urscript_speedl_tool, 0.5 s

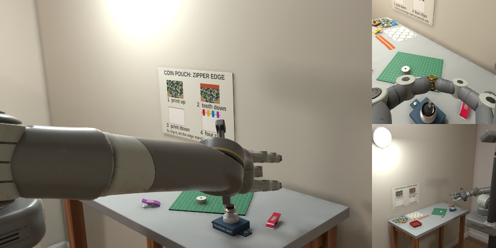R 83 349 961, 16 38 91, 99 -5 -15, 4, tips 0 -16 158, 30 104 172, 0 11 161, -30 100 174. Base. Camera 476, -1 23 97, 100 6 0

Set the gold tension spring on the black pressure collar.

speedl(in_tool([-0.009, -0.001, -0.017, -0.09, 0.48, 0.08]), a=5)
rq_move(255)
set_thumb([0.000, 0.000, 0.000])
set_index([0.000, 0.000, 0.000])
set_middle([0.000, 0.000, 0.000])
set_ring([0.000, 0.000, 0.000])
set_base([0.000, 0.000, 0.000])
